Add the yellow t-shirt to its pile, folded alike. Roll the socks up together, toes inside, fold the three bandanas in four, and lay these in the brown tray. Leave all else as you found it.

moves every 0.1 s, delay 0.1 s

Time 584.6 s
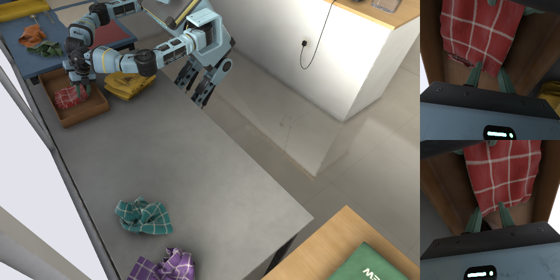C550 R318736541475595481424469442036e343681628 L334735520476595481576531557036e424686520

hold
hold
hold
R501499501500500499508 L501498501501500499508
R502496502501500498500 L502496502
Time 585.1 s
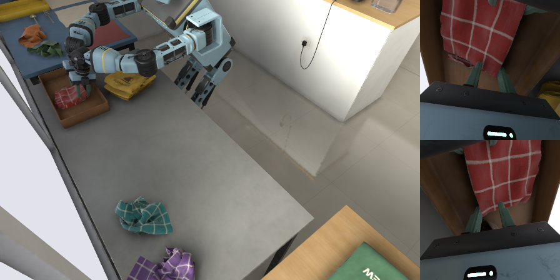C550 R318736542475595481424469442036e343681628 L334735520476595481576531557036e424686520

R504492503502500497500 L504492504502500498500
R506488504502500497500 L505487504503500497500
R504484503502500498500 L503482503502500497500
R501479501 L501479502e496484502
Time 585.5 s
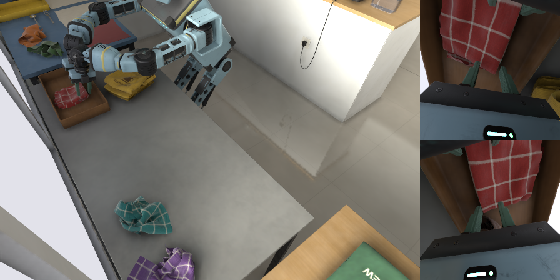C550 R319733543479596483423473442041e342679628 L336731521479596484577527558044e424684520

R500476500501500499500 L500476501
R500475501 L500474499501500499500
R500474500e503482496 L500474500
R500475499500500499500 L499475500
